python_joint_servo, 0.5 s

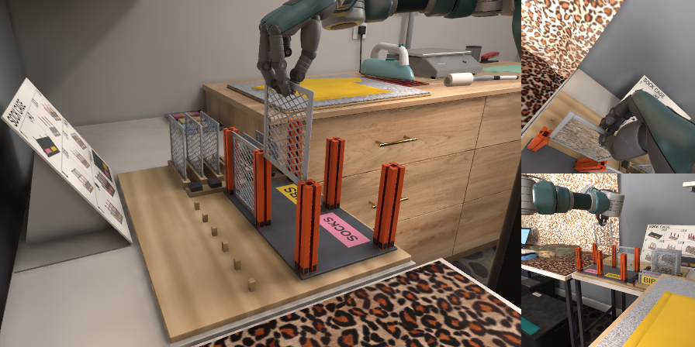R joints 84 30 -73 86 46 -86 60, 679 -89 302, 5 -6 -100, 98 -16 6, 0, tips 14 38 123, 24 50 125, 6 51 125, -10 42 56, -22 41 51. Torso joints 666. Base. Camera 1011 380 401, -48 -79 -39, -85 52 -1
arm.servo_j([1.462, 0.520, -1.273, 1.506, 0.806, -1.504, 1.048])
arm.gripper.move(0.000)
arm.move_thumb(0.014, 0.038, 0.123)
arm.move_index(0.024, 0.050, 0.125)
arm.move_middle(0.006, 0.051, 0.125)
arm.move_ring(-0.010, 0.042, 0.056)
arm.move_little(-0.022, 0.041, 0.051)
torso.move(0.666)
base.move(0.000, 0.000, 0.000)

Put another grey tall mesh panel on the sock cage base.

arm.servo_j([1.398, 0.575, -1.271, 1.552, 0.785, -1.425, 1.090])
arm.move_thumb(0.022, 0.080, 0.098)
arm.move_index(0.017, 0.029, 0.113)
arm.move_middle(0.004, 0.030, 0.111)
arm.move_ring(-0.011, 0.042, 0.056)
arm.move_little(-0.021, 0.041, 0.051)
